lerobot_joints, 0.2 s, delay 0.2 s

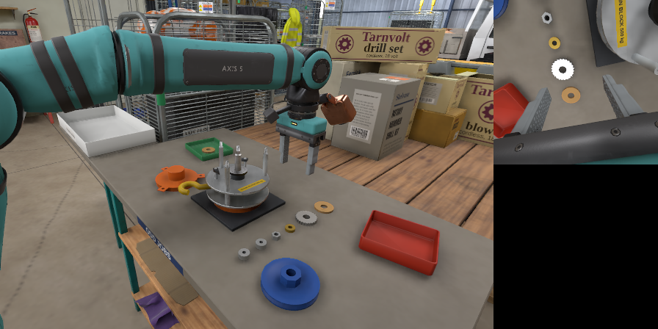R joints 11 13 81 0 86 -10, 778 -139 155, 1 0 -100, 1 100 0, 72. Base. Camera 260 -521 454, 61 66 -43, 74 -67 2
{"j1.pos": 10.9, "j2.pos": 12.7, "j3.pos": 80.7, "j4.pos": -0.1, "j5.pos": 85.9, "j6.pos": -10.2, "grip.pos": 65, "forward.pos": 0.0, "left.pos": 0.0, "turn_left.pos": 0.0}

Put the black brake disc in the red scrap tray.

{"j1.pos": 6.5, "j2.pos": 9.3, "j3.pos": 80.5, "j4.pos": -0.1, "j5.pos": 89.7, "j6.pos": -5.9, "grip.pos": 65, "forward.pos": -0.1, "left.pos": 0.0, "turn_left.pos": 0.0}
